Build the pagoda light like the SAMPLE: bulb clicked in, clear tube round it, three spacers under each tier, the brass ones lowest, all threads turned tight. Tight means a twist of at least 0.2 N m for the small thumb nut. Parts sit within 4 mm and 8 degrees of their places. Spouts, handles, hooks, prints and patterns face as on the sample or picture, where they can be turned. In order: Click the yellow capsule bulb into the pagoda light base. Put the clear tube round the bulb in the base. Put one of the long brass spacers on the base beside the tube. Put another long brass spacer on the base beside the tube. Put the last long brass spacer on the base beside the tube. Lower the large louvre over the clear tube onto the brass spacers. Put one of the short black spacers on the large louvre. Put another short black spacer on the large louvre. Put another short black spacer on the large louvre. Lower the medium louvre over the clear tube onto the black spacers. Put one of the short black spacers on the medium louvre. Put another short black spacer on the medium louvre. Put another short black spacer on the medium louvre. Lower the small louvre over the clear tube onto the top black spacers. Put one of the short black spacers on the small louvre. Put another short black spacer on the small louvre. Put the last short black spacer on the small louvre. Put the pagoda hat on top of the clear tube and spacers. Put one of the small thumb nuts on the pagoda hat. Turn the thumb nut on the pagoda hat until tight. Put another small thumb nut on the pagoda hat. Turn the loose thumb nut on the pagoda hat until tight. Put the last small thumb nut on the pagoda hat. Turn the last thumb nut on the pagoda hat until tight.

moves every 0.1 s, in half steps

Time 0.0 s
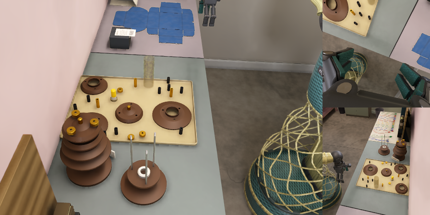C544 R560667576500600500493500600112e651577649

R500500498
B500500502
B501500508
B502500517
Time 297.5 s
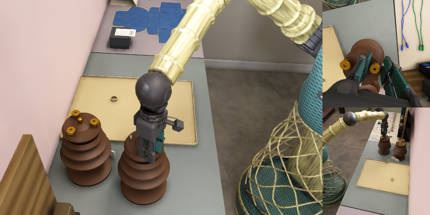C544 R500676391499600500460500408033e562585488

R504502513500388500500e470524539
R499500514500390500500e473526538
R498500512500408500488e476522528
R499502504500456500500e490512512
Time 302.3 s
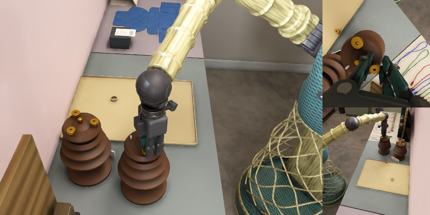C544 R500676393500600500541500409026e557590495

R501500492500572500500
R502500488500600500500
R500500488500610500495
R496500487500614500500
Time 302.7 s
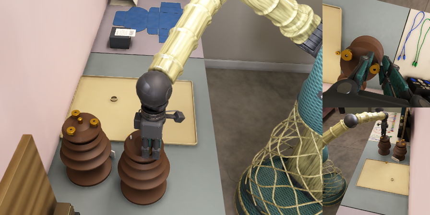C544 R500676391500600500477500403025e561586490

R494500489500616500500e528482459
R492500490502614502500e528486459
R489500492502616500500
R487500495500620500500
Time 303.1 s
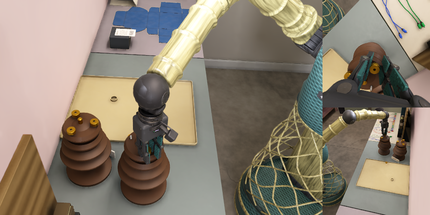C544 R499676389500600500417500445025e567583481

R486500499500618502500
R486502501502618500500
R487502506502618500500
R486502508502620500500
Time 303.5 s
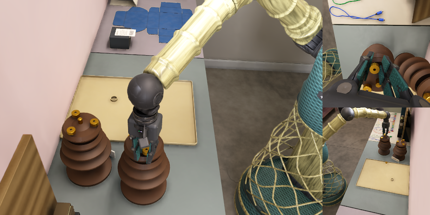C544 R495676388500600499409500541025e573581472

R490500510502618500500
R492500513502618502500
R495500515502620502500
R497500514502608500510e530492469
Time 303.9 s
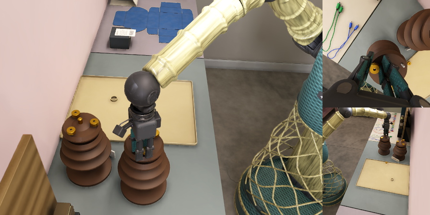C544 R493676391500600499475501597025e581579464

R499500508502560500508
R500500502502500500500
R501500494502442500500
R504500489500402500500
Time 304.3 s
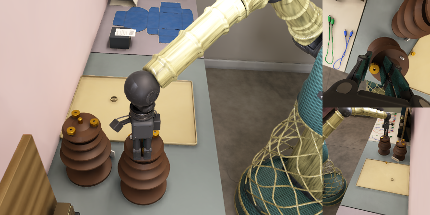C544 R493677391500600500483500598033e581579463

R507498487500384500500
R508500487500382500500
R512500490500382500500
R514500492500382500500
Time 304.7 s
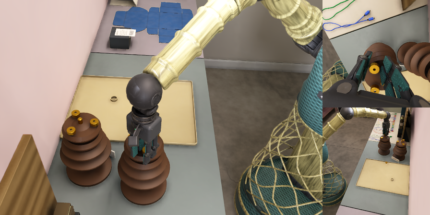C544 R495677389499600500413499549033e574581470

R515498497500382500500
R516498499500382500500
R516500503500380500500
R515500507500382498500e466516549
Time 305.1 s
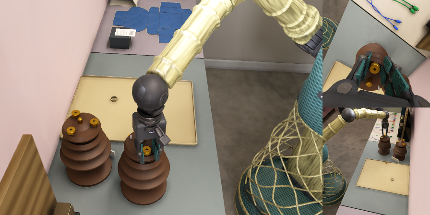C544 R498676389499600500407499463033e568582479

R513500508500384498500e464520548
R508500510500388500500
R508498512500388500500
R506498513500388500500
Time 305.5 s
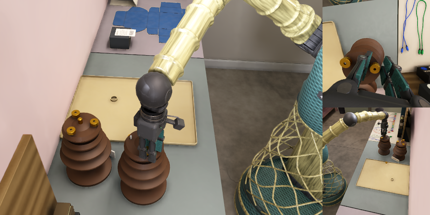C544 R500676391499600500468500405033e562586488

R501500514500390498500
R497500514500390498488
R498500510500426500500
R502500502500478500500e492510511
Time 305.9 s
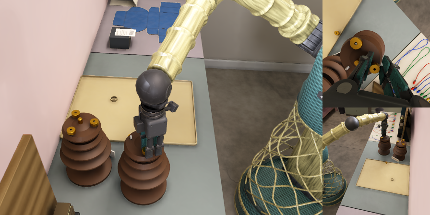C544 R500676393499600500540500408026e557590495

R503500496500534500500
R504500491500580500500
R503500486500606500494
R501500486500612500500
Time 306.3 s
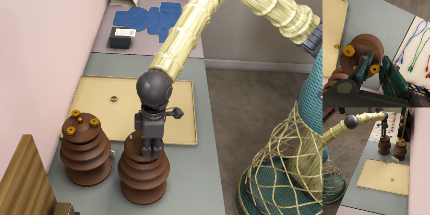C544 R500676392499600500493500400026e560587491

R496500487500614500500e526480460
R494500489500614500500e526484460
R491500492500614500500e528484459
R489500494502616500500e531486457
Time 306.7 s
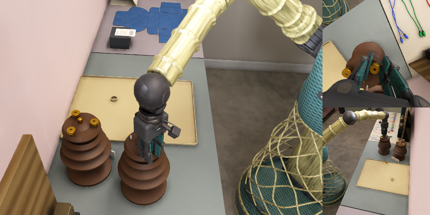C544 R499676389500600499420500440026e566584483

R487500495502618500500
R486500499502620502500
R486500501500620502500
R487500504500618502500
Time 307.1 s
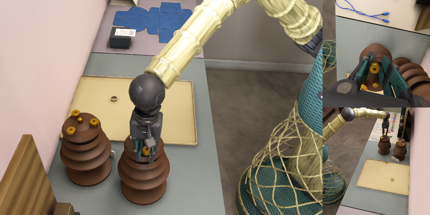C544 R496676389500600500403500525025e572581474

R486500508500618500500
R488500510502618500500
R490500512502618500500
R493500513502618502500
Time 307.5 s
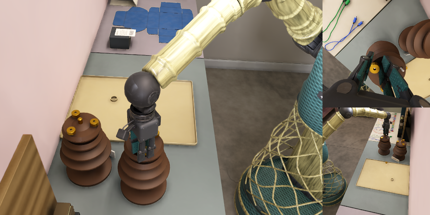C544 R494676390500600499459501591025e579579465

R495500513502602502500e530492471
R499500508502558502500
R497500504502518500500
hold
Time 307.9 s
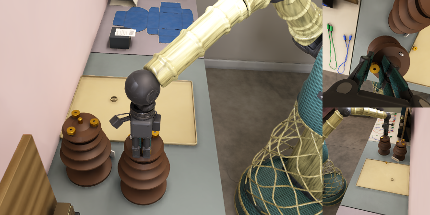C544 R493676392500600500506500600025e583578462

R498500500
R498500500502496502510
R500500498502488502508
R501500496500468500500
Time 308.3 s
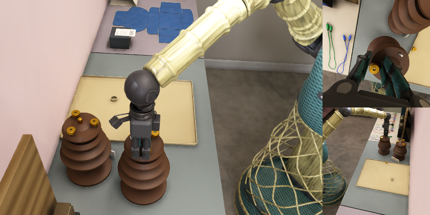C544 R493677392499600500503500600033e583578462

R504498491500430500500
R504498489500396500500
R507500487500384500500
R510502490500382500500
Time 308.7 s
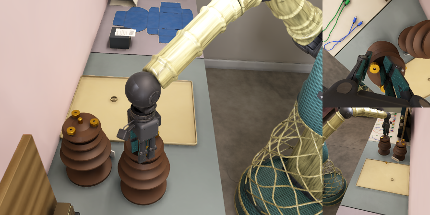C544 R494676390500600500439500579033e577580467

R514500490500382500500
R514498492500382500500
R515498497500382500500
R516500501500380500500
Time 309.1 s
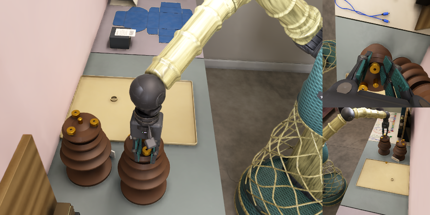C544 R497676388499600500400499502033e571582475

R515500505500382500500e467512547
R513500507500384500500e465516546
R511500508500384500500
R510500510500386500500
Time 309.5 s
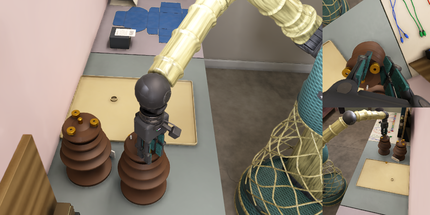C544 R499676390499600500435499424033e564584485

R508498514500388498500
R505500515500388498500
R499500514500390500500
R498500512500394500488e471528535
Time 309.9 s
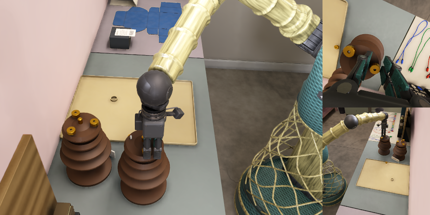C544 R500676393499600500513500401033e558588493

R501500506500436500500e482520521
R500500502500490500500
R503500494500544500500
R504500489500586500500
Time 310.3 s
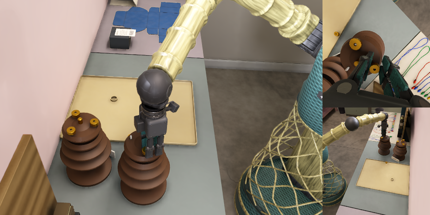C544 R500676393499600500527500404026e557590495

R503500486500606500494
R499502486500612500500e525480462
R496502487500614500500e524484462
R492502488500614500500
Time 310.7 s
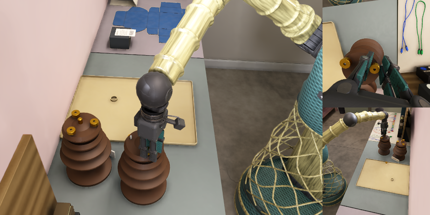C544 R500676390499600500448499414026e563585487

R489502492500614500500
R489502494500618500500
R486502497502618500500
R486502499502618500500
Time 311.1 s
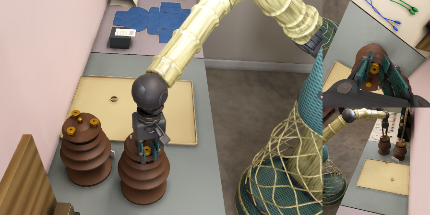C544 R497676388500600500401500484026e569582477

R487502504502620500500
R488502508500620500500
R490502510500620500500e529490467
R492502513502620500500e529492465
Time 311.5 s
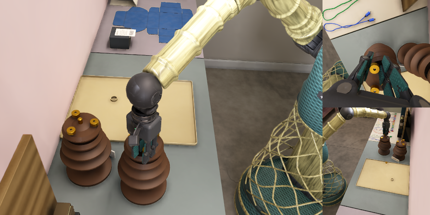C544 R494676389500600499426500567026e575580469

R495502515502620500500
R497502516502620500500
R500502512502592500510
R503500505502538500507
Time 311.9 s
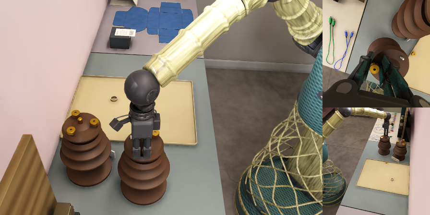C544 R493676392499600499498501600026e582578463

R502500498502478500500
R501500492502424500500
R504500489502392500500
R507500487500382500500
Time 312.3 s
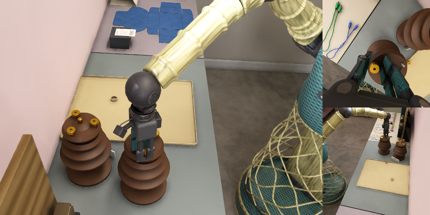C544 R494677390499600500454499589033e579579466

R510498488500380500500
R514498490500382500500
R515498495500382500500
R514500499500382500500e468512543
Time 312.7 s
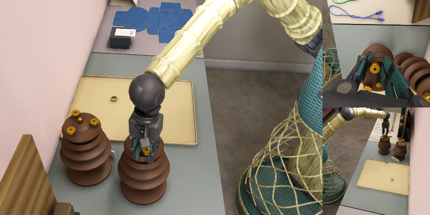C544 R496676388499600500402499519033e572581474

R516500501500384500500e465514544
R515500505500384498500
R513500507500382500500
R511500508500386500500
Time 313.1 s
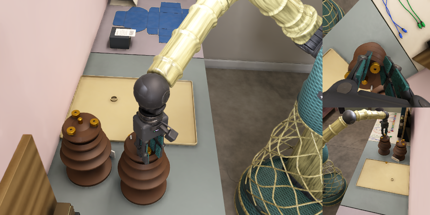C544 R499676389499600500423499436033e565584483

R510500512500388500500
R508500514500388500500
R504500513500388500500
R500498512500390500500e469530537
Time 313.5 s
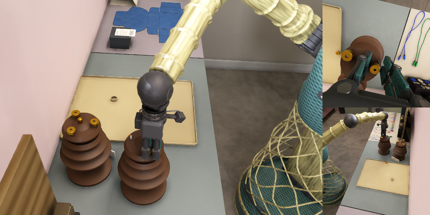C544 R500676392499600500497500400033e559587492

R498498512502400498488e471530533
Re485518515
R500500500500502500500
R503500493500554500500
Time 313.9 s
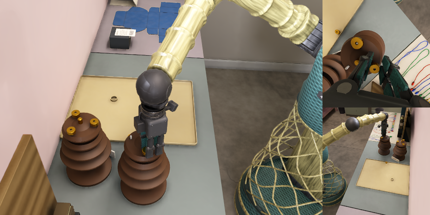C544 R500676393499600500537500407026e556591496

R504500489500590500500
R501502486500608500494
R498502487500614500500
R494502489500614500500e528480460
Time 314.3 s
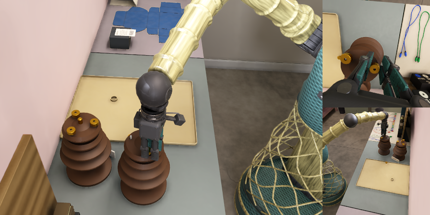C544 R500676390500600500464500407026e562586488

R492502490502614500500e528484460
R489502492502616500500e529486457
R489502494502618502500e531484457
R486502497502620502500e532486457
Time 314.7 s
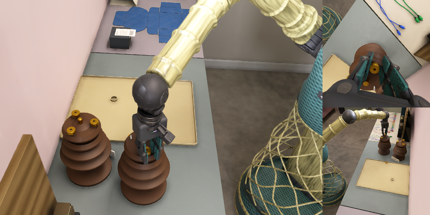C544 R498676388500600500406500467026e567583480

R486502501500620500500
R487502506500620500500
R488502508500620502500
R488500508502618502500
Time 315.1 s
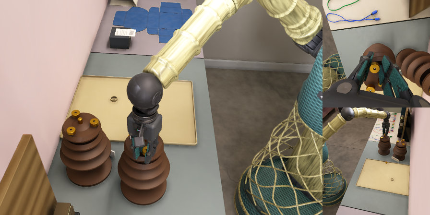C544 R495676389500600499415500553025e574581472

R490502510502620500500
R493502513502618500500
R495500513502618502500
R498500512502588502500
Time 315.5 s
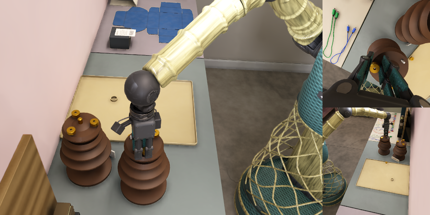C544 R493676392500600499489501599025e581578463

R499500506502538500500
R500500502502508500500
hold
R500500500500500500510
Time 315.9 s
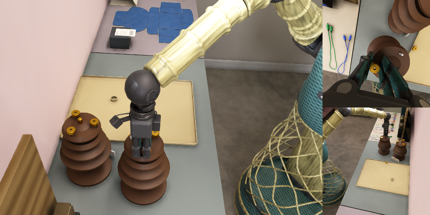C544 R493676392500600500506500600025e583578461

R500500500500494500508
R500500498502484500500
R501500492502454500500
R504500489500414500500
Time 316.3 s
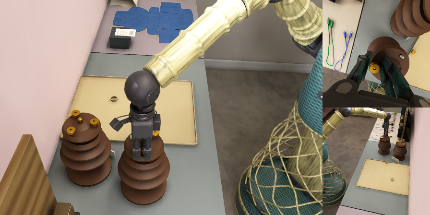C544 R493676391500600500489500599033e582579462

R504500489500390500500e464508540
R508500489500382500500
R510498490500382500500
R514498490500382500500
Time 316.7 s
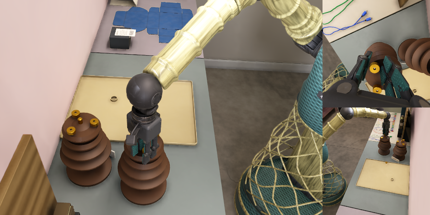C544 R495677389499600500417499556033e574580471

R515498495500382500500
R514500499500382500500
R514500503500382500500
R515500505500382498500
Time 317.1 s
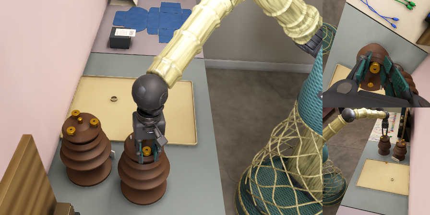C544 R498676389499600500404499471033e568582479

R515500507500384498500e467518547
R512500510500386500500e467520547
R508500512500386500500
R506498513500386500500
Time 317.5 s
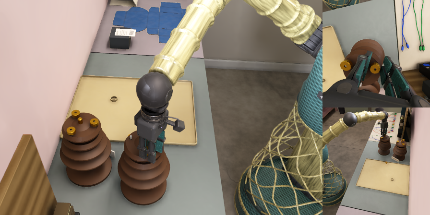C544 R500676391499600500460500408033e562586488

R504500513500388498500
R500500512500392498500
R498500512500410500486
R499500506500458500500
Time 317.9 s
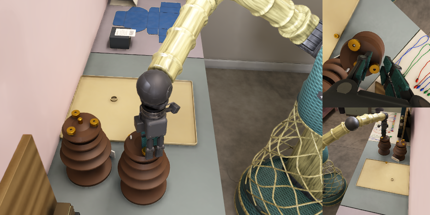C544 R500676393499600500537500407033e556591496

R502498498500512500500
R503500493500562500500e511488484
R503500486500596500500e520482471
R501500486500610500492e525478464
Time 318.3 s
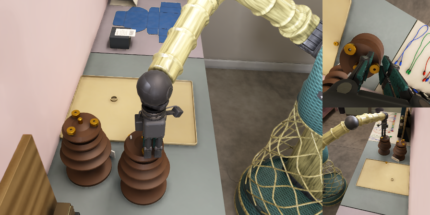C544 R500676392499600500501500400026e559589492

R498500487500612500500
R494500489500612500500
R492500490500614500500
R489500492502614500500
